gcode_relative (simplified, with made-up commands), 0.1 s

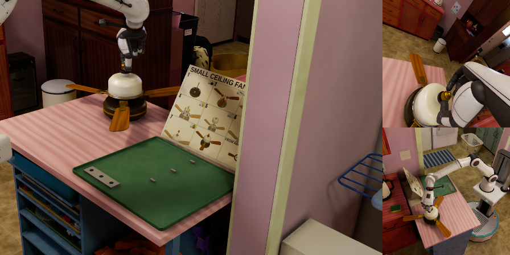R 742 -166 191, 0 -1 -100, 79 61 -1, 17, tips 24 40 155, 24 94 156, 9 62 105, -14 57 94, -31 56 85. Base. Camera -764 -1047 765, 84 33 -42, 39 -92 6

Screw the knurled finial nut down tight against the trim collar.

G91 G1 X0.2 Y0.0 Z-0.6 A0.3 B0.2 C7.2 S17.0
